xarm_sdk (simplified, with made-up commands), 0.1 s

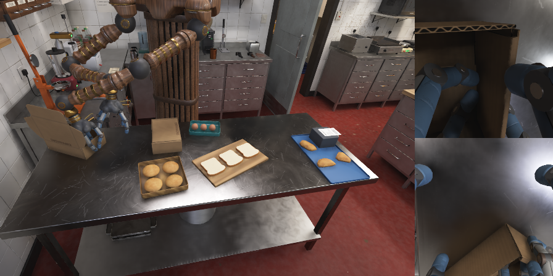R 522 -161 938, 26 0 -97, 96 -6 26, 194, tips 0 -98 179, 98 0 179, 1 115 174, -97 0 179. L 688 -170 903, 2 37 -93, -68 68 26, 21, tips 0 19 176, 21 0 176, 1 -21 176, -17 1 175. Base. Camera 1481 673 1723, -78 -19 -59, -26 96 4
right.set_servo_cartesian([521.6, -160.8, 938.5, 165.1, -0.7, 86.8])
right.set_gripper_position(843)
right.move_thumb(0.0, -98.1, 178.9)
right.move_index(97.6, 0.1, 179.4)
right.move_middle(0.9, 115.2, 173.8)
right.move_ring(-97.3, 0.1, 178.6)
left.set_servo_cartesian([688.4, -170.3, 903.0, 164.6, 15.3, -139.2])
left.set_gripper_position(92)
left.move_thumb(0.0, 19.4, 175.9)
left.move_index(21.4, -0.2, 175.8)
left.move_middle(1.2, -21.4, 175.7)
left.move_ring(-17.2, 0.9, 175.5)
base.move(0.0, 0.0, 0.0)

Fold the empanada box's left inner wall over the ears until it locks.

right.set_servo_cartesian([521.2, -165.6, 920.4, 173.1, 0.1, 86.4])
right.set_gripper_position(772)
right.move_thumb(0.0, -97.6, 178.9)
right.move_index(97.9, 0.1, 179.3)
right.move_middle(-0.1, 72.1, 183.8)
right.move_ring(-97.4, 0.1, 178.5)
left.set_servo_cartesian([688.6, -169.7, 901.9, 164.1, 15.4, -139.2])
left.set_gripper_position(84)
left.move_index(19.7, 0.3, 175.2)
left.move_middle(0.2, -19.3, 175.2)
left.move_ring(-16.5, 0.1, 175.2)
base.move(-0.2, 0.0, 0.0)
